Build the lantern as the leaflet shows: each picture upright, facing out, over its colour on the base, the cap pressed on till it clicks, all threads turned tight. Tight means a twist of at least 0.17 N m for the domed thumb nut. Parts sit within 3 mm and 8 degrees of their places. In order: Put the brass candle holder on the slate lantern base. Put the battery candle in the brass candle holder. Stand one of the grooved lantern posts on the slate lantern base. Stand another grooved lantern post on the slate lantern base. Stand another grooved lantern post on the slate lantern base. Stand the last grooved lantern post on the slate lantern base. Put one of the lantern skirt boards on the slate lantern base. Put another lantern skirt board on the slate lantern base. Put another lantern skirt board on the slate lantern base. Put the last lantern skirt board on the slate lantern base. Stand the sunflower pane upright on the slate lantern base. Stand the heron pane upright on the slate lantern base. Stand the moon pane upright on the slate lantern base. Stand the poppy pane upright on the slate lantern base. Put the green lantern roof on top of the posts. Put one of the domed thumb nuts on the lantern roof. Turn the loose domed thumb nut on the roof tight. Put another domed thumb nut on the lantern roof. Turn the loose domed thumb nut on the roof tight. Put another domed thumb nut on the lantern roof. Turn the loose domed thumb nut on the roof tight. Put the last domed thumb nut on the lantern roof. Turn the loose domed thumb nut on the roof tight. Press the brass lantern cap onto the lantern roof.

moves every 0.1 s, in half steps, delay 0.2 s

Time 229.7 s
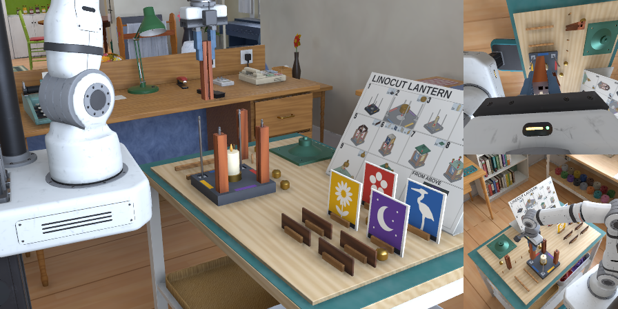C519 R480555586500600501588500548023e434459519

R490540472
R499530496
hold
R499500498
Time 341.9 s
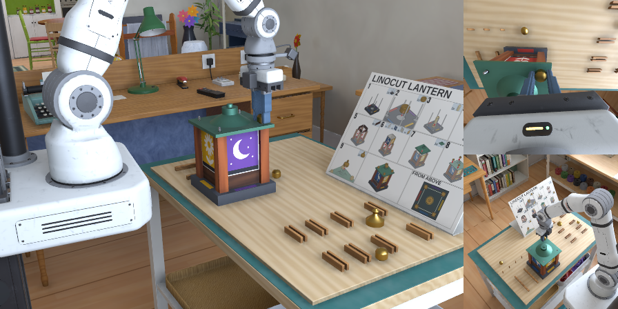C519 R515590562500600500548500412023e459466526

R502500499500624500500
R502500499500624500500
R502500499500624500500
R502500499500624500500
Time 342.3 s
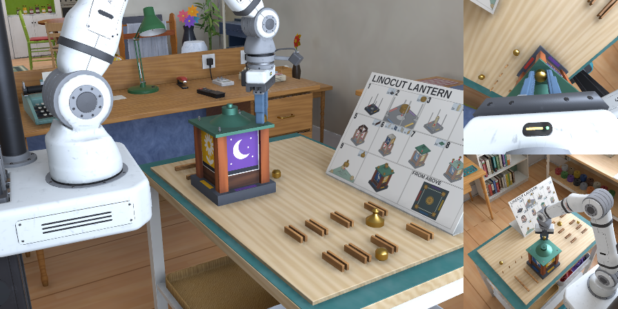C519 R515590562500600500462500408023e459466526

R502500499500624500500
R501500498500626500500
R501500498500626500500
R499500498500624500500
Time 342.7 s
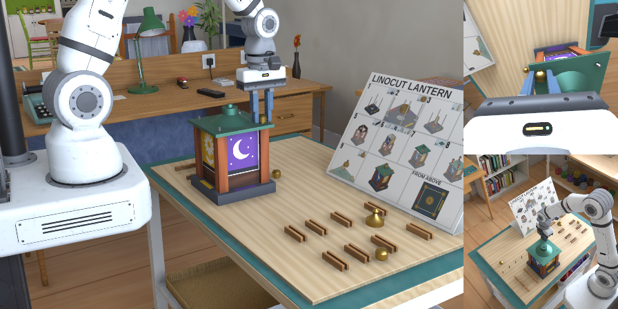C519 R515590562500600500404500471023e459466527

R499500498500616500500
R499500498500576500500
hold
hold
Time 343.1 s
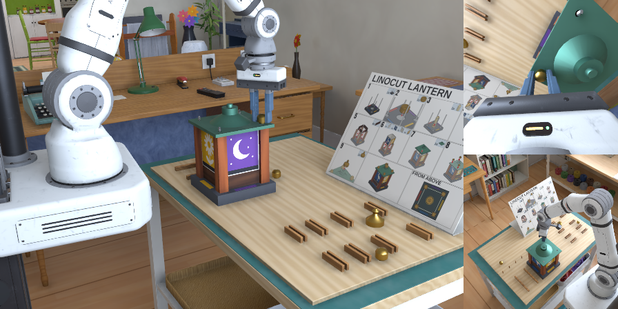C519 R515590562500600499416500554023e459467527

hold
R499500498500500500510
R499500498500500500508
hold
hold
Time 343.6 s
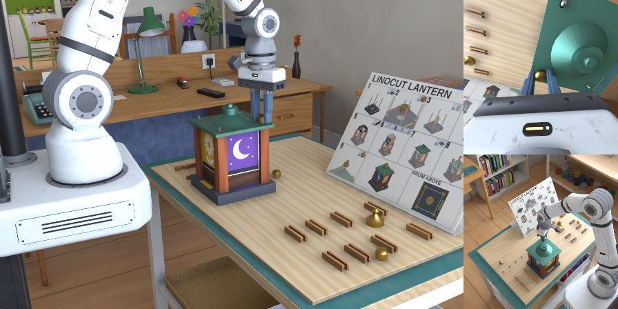C519 R515590562500600499424500565023e459467527

hold
hold
R500500500500474500500
R500500500500426500500
R501500502500390500500
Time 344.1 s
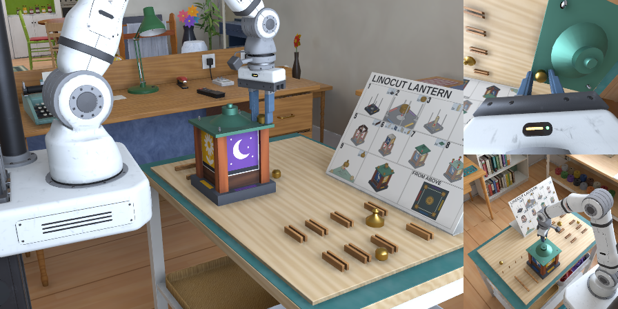C519 R515590562500600499423500564031e459467527

R500498500500378500500
R500498500500376500500
R500500500500376500500
R500500500500376500500
